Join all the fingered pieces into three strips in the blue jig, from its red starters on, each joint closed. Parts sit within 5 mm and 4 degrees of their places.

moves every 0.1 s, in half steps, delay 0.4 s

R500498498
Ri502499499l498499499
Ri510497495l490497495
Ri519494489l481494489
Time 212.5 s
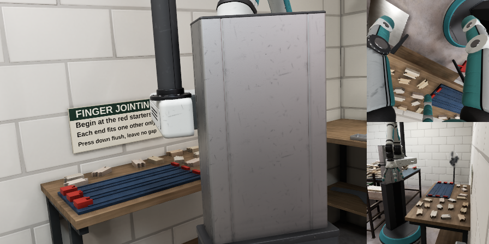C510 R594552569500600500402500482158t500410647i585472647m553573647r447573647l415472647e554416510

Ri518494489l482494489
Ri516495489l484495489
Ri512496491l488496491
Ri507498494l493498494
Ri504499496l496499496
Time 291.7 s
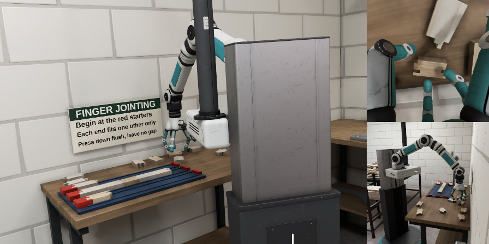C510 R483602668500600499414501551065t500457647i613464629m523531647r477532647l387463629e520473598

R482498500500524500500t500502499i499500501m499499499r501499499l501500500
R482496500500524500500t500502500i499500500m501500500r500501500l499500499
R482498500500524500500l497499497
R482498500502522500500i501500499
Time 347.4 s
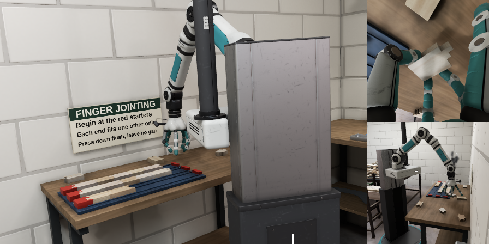C510 R484598643500600500594500534046t500468647i600468640m517525647r482525647l398467638e520458586

R492498469500422500500
R493498467500422500500
R492498469500422502500
R492500469500424500500
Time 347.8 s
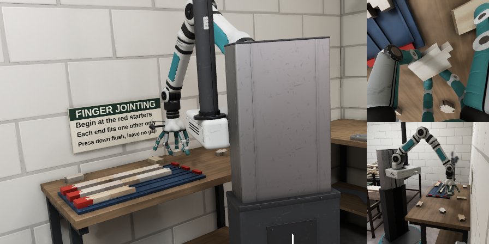C510 R482598637500600500560500580046t500468647i600468639m517525647r482525647l400467639e518456583

R492504469500424500500
R492506471500430500500
R495504476500440500500
R497502482500456500500i500501500m500495499r500497500
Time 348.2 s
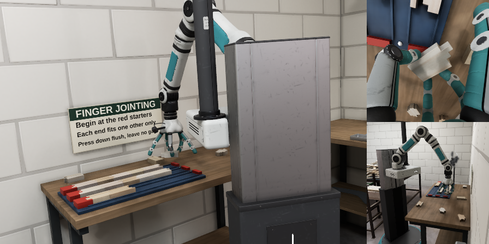C510 R480598630500600500505500600046t500468647i600467639m517524646r482525646l400467639e517454580

R500502488500476500500
R501500494500490500500
hold
hold
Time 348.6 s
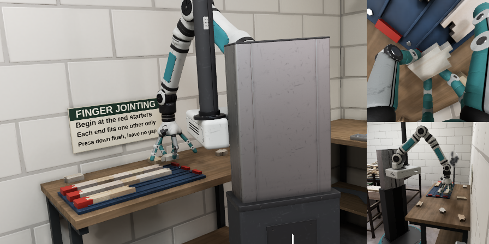C510 R478599624500600501455500589046t500468647i600467639m517524646r482525646l400467639e515453578

hold
hold
R493500493
R485502487498498500500
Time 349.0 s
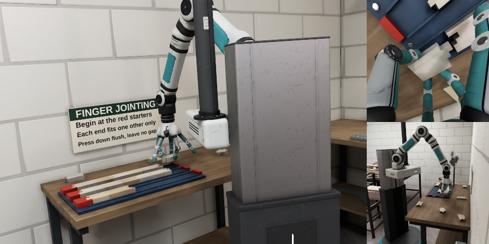C510 R478600623501600500445500583046t500468647i599468639m518524647r482525647l400467639e515453577

R483502487
R488504490
R495508493
R499512496
R502516498
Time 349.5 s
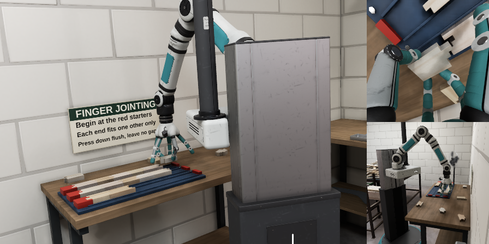C510 R475600621500600500444501583046t500468647i600468639m518524647r482525647l400467639e514454577

R502518498
R502518498
R502514498
R502508498
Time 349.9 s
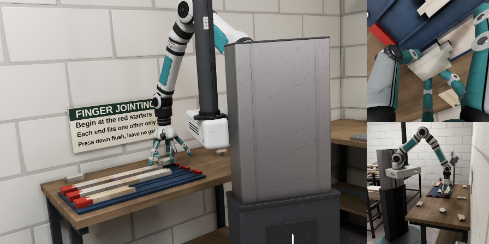C510 R474603620501600500444501583046t500468647i600468639m518524647r482525647l400467639e512455577

R500504498
hold
hold
hold
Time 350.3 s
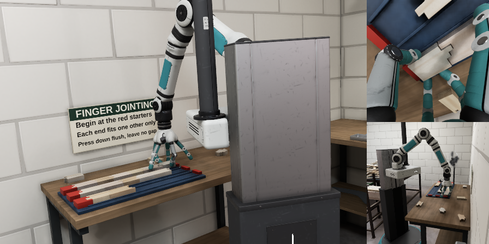C510 R474607620501600499444501583046t500468647i600468639m518524647r482525647l400467639e510458579

Rt500503499m500497499r500498499
R502496498t500499500m499500500r500499500
Rm500501500r500501500
R504494497m501501500r499501500
R504490499t500499500r499501500
R502482500m502501500r499501500
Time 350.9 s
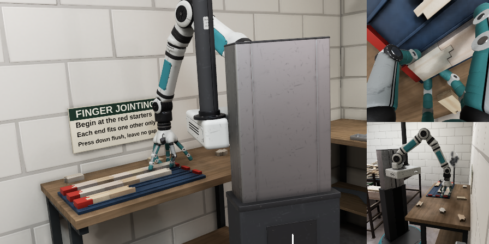C510 R473607620500600499444501583047t500467647i600467639m518525647r482525647l400467639e510459579

R502474500t500495500i501499499m504504500r497504500l499500499
R504468501i507498495m504505500r497505500l493498495
R518468511500496500500t500497500i509497493r497504500l490497493
R535474524500492500500i509497493l490497492
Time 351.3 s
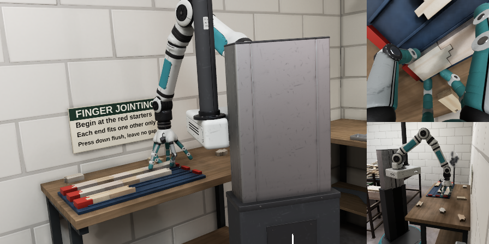C510 R473606620500600500444501583050t500465647i600468639m518526647r481526647l400467639e510458579

R557486542500488500500i507498495l494498494
R579496558500484500500i505498496l496499496
R591498570500480500500
R596498573502480500500l496499496
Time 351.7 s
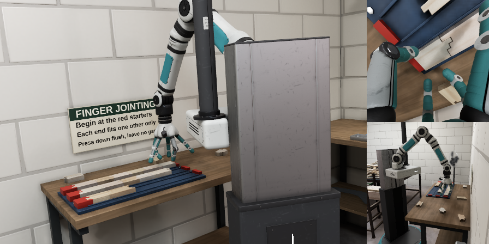C510 R476600622500600500442500582060t500461647i606466634m522530647r478530647l392465634e513454577

R598498575502480500500
R598498575500478500500
R598500575500478500500
R598500575502478500500
